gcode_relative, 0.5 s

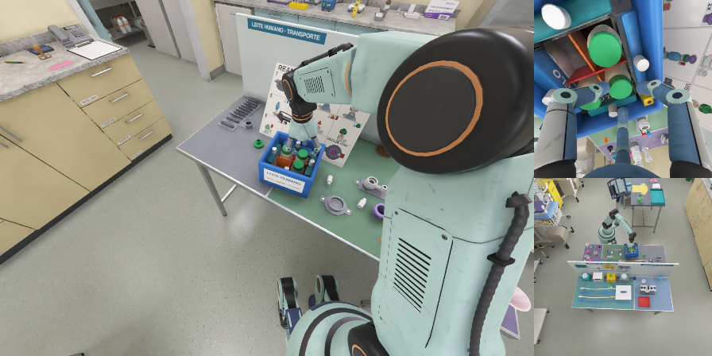R 502 49 123, 6 -21 -98, 27 -94 22, 44, tips 0 -30 146, 26 15 146, -27 15 146. Base. Head -3 55. Camera 51 207 593, 57 -3 -82, -5 -100 0

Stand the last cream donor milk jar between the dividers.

G91 G1 X-60.6 Y-55.4 Z49.3 A0.1 B0.2 C-8.0 S57.8
M100 (thumb) 0.0 -1.0 1.0
M100 (index) 1.3 0.6 0.7
M100 (middle) -1.1 -0.2 1.0
